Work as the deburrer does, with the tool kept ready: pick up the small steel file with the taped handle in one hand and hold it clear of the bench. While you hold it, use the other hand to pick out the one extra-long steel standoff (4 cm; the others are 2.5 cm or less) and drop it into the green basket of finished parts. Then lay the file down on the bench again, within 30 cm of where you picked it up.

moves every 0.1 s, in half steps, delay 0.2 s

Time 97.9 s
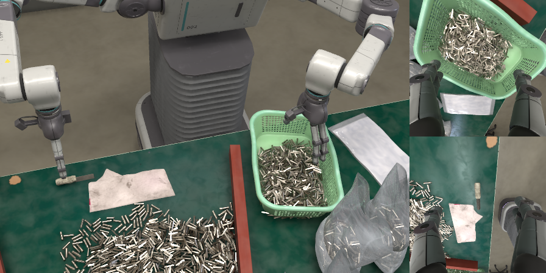C550 R416769462500600500469500595126t500425645i512574646m488574647e382702551 L574764476497600495453503588126t500576645i512426647m488427647e627723557

hold
hold
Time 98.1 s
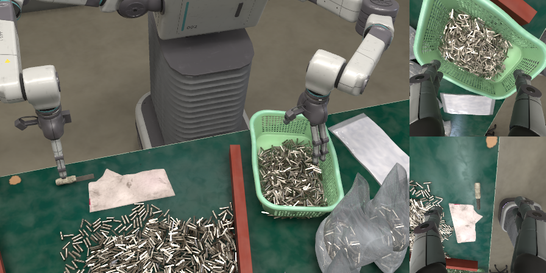C550 R416769462500600500469500595126t500425645i512574646m488574647e382702551 L574764476497600495453503588126t500576645i512426647m488427647e627723557

hold
hold
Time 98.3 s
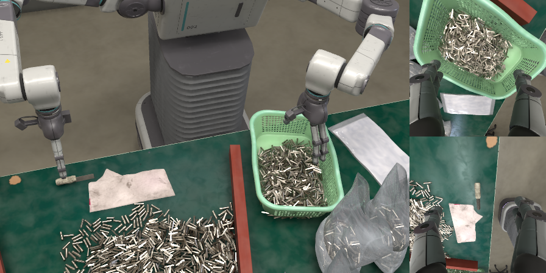C550 R416769462500600500469500595126t500425645i512574646m488574647e382702551 L574764476497600495453503588126t500576645i512426647m488427647e627723557

done
